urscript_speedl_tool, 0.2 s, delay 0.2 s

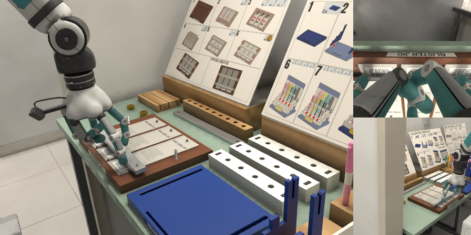R -209 346 672, 3 100 0, 39 -1 92, 104, tips 0 29 98, -17 5 112, 50 71 146, -38 53 147, -82 -24 146. Base. Camera 392, -3 39 92, 100 9 0

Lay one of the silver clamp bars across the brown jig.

speedl(in_tool([-0.001, -0.003, 0.013, 0.00, 0.00, 0.00]), a=5)
rq_move(112)
set_thumb([0.000, 0.000, 0.000])
set_index([0.000, 0.000, 0.000])
set_middle([0.000, 0.000, 0.000])
set_ring([0.000, 0.000, 0.000])
set_little([0.000, 0.000, 0.000])
set_base([0.000, 0.000, 0.00])
